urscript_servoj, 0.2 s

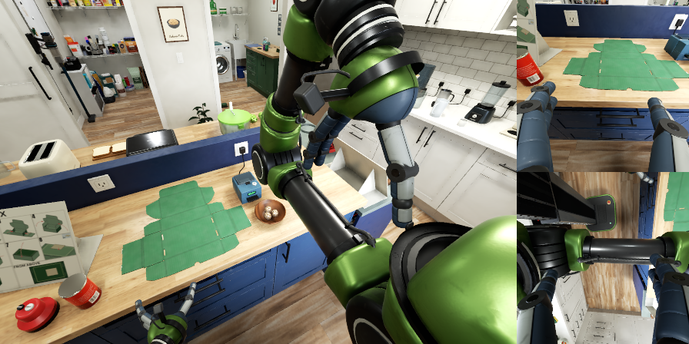R joints 6 80 125 2 106 -4, 239 -237 1538, -16 4 -99, 99 -1 -16, 126, tips 0 -75 146, 12 74 147, -12 74 147. L joints -19 -33 134 37 -41 64, 442 96 1045, 91 0 -42, -3 -100 -7, 126, tips 0 75 145, 12 -74 147, -12 -74 147. Torso joints 709. Base. Head -26 40. Camera 107 -37 1725, 69 -34 -64, -44 -90 0
servoj([0.0960, 1.3883, 2.1904, 0.0414, 1.8465, -0.0687]) # right
rq_move(0) # right
set_thumb([0.000, -0.075, 0.146]) # right
set_index([0.012, 0.074, 0.147]) # right
set_middle([-0.012, 0.074, 0.147]) # right
servoj([-0.3264, -0.5773, 2.3381, 0.6425, -0.7088, 1.1180]) # left
rq_move(0) # left
set_thumb([0.000, 0.075, 0.145]) # left
set_index([0.012, -0.074, 0.147]) # left
set_middle([-0.012, -0.074, 0.147]) # left
set_torso([0.709])
set_base([0.000, 0.000, 0.0000])
set_head([-0.4589, 0.6936])

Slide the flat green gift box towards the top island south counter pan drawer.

servoj([0.1073, 1.2867, 1.9798, -0.0075, 1.7059, -0.1199]) # right
servoj([-0.3555, -0.5275, 2.3145, 0.5986, -0.7188, 1.1700]) # left
set_base([0.000, 0.000, -0.0001])
